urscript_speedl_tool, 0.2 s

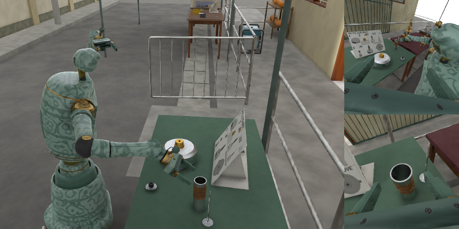R 89 866 1079, 82 54 -20, -24 0 -97, 90. L -413 515 1884, 50 24 -83, -86 2 -51, 110. Base. Camera 1048, 0 46 89, 100 0 0

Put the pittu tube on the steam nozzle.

speedl(in_tool([-0.021, -0.004, 0.075, 0.00, 0.00, 0.00]), a=5) # right
rq_move(45) # right
speedl(in_tool([0.000, 0.000, 0.000, 0.00, 0.00, 0.00]), a=5) # left
rq_move(0) # left
set_base([0.000, 0.000, 0.00])
